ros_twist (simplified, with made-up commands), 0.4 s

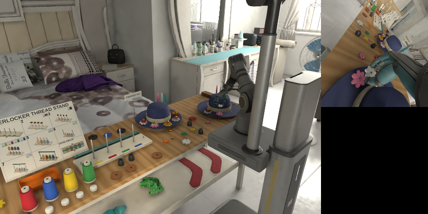R 423 -239 108, 0 1 -100, 42 91 0, 31, tips 13 16 104, 20 60 105, 5 60 105. Base. Camera -521 1059 784, 71 -58 -40, -64 -77 -2

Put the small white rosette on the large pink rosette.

twist: {linear: {x: 0.001, y: 0.000, z: -0.002}, angular: {x: 0.00, y: 0.00, z: 0.00}}
gripper: {position: 0.016}
thumb: {thumb_x: -0.002, thumb_y: -0.012, thumb_z: 0.005}
index: {index_x: 0.000, index_y: 0.005, index_z: 0.001}
middle: {middle_x: 0.000, middle_y: 0.005, middle_z: 0.003}
cmd_vel: {linear: {x: 0.000, y: 0.000}, angular: {z: 0.000}}
